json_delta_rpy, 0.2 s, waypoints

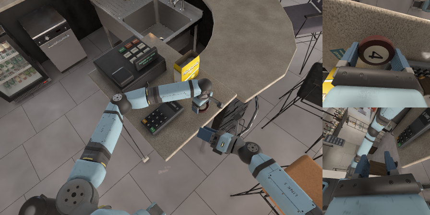R 531 166 283, -27 95 -15, 61 5 -79, 40. L 719 327 65, 0 0 -100, -100 0 0, 81. Camera 278 22 966, 26 43 -86, 75 -66 -10

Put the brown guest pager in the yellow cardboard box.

{"right": {"position": {"x": 5.1, "y": 5.5, "z": -12.1}, "rotation": {"roll": -1.4, "pitch": 7.2, "yaw": -4.6}}, "left": {"position": {"x": -15.7, "y": -4.0, "z": 43.0}, "rotation": {"roll": -1.1, "pitch": -0.2, "yaw": 0.0}, "grip": 0.64}}
